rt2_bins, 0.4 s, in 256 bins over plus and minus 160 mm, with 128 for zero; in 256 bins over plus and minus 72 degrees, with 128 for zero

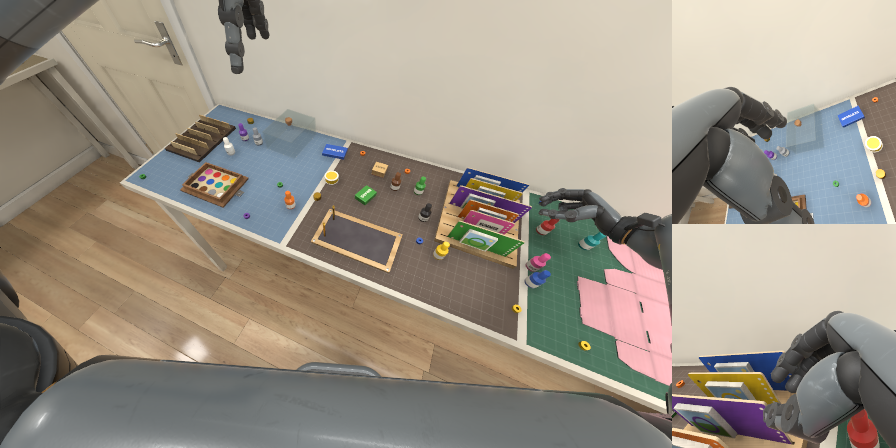R 568 -519 118, 33 77 -54, 94 -34 8, 21, tips 17 28 124, 25 65 124, 6 65 124, -13 41 67. L 553 169 475, 0 0 -100, -100 0 0, 96, tips 17 13 122, 29 -106 123, 6 -107 125, -18 -107 121. Base. Head 4 56. Camera 121 5 642, 56 4 -83, 7 -100 0

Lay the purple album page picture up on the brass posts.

0 128 128 123 128 128 128 200 128 128 128 128 128 128 128 128 128 128 128 128 128 128 128 128 128 128 0 128 128 128 128 128 128 128 128 128 128 128 128 128 128 128 128 128
